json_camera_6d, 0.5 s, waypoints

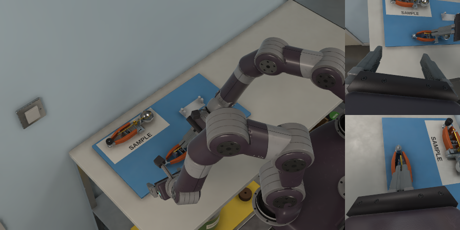R 41 100 1696, -63 70 33, -64 -71 29, 2. L -21 199 1478, -26 -1 97, 88 -41 23, 94. Base. Camera 1446, -3 -63 -78
{"right": {"position": [0.041, 0.100, 1.696], "rotation": [-0.437, 0.029, -0.899, -0.642, -0.710, 0.289], "gripper": 0.002}, "left": {"position": [-0.021, 0.199, 1.478], "rotation": [-0.398, -0.910, -0.112, 0.881, -0.414, 0.230], "gripper": 0.094}, "base": [0.000, 0.000, 0.000]}

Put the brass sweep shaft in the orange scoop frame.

{"right": {"position": [0.041, 0.106, 1.704], "rotation": [-0.438, 0.029, -0.899, -0.641, -0.711, 0.289], "gripper": 0.000}, "left": {"position": [-0.021, 0.199, 1.478], "rotation": [-0.394, -0.912, -0.114, 0.881, -0.410, 0.235], "gripper": 0.094}, "base": [0.000, 0.000, 0.000]}
